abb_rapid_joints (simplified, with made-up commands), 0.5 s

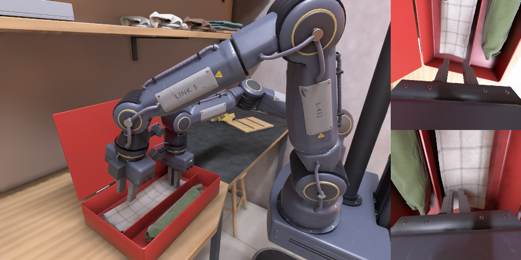R joints -36 84 46 46 -62 83 -17, 441 268 37, 5 -1 -100, 100 0 5, 10. L joints 19 12 -15 97 -6 48 -123, 431 461 127, 26 -1 -97, -97 1 -26, 27. Torso joints 442. Base. Camera 56 736 471, 51 -77 -38, -83 -56 2
T_ROB_R: MoveAbsJ [-36.0,84.0,45.8,45.7,-61.6,83.2,-17.1], v10, fine, tool0;
T_ROB_R: g_MoveTo 9.7;
T_ROB_L: MoveAbsJ [19.0,12.3,-14.9,96.8,-6.0,47.9,-122.9], v10, fine, tool0;
T_ROB_L: g_MoveTo 27.1;
Set_torso [441.9];
Set_base [0.0,0.0,0.0];

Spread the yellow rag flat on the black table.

T_ROB_R: MoveAbsJ [-36.7,78.9,45.4,50.2,-61.2,83.9,-14.3], v80, fine, tool0;
T_ROB_R: g_MoveTo 16.7;
Set_base [0.0,0.1,0.0];
